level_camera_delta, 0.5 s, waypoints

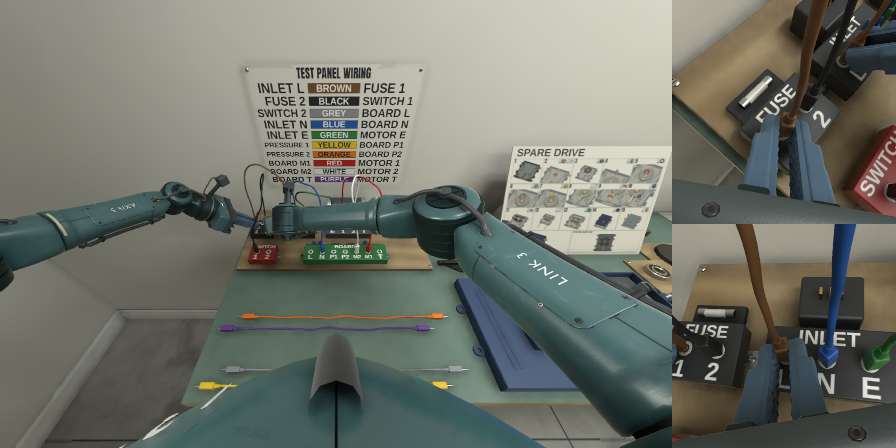R -146 459 494, -21 69 69, 96 0 29, 10. L -251 459 498, 60 71 36, 51 1 -86, 10. Base. Head 0 43. Camera 517, 0 68 73, 100 0 0

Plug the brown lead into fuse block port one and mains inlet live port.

R500517500500500500490 L500517500499501501490 B499500500 E500500
